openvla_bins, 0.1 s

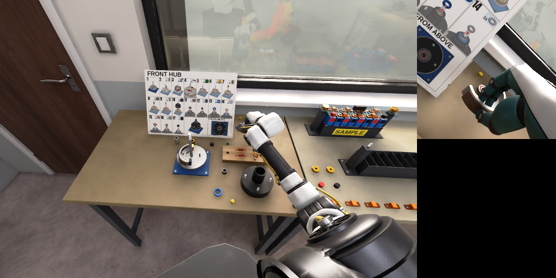R 187 -44 845, -1 47 88, -10 -88 47, 7, tips 16 35 124, 24 57 125, 7 57 125, -10 42 56, -22 41 51. Base. Head -27 46. Camera 653, 0 -68 -73

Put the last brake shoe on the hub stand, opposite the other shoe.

114 134 117 128 117 115 0 128 128 128 128 128 128 128 128 128 128 128 128 128 128 128 128 128 128 128 128
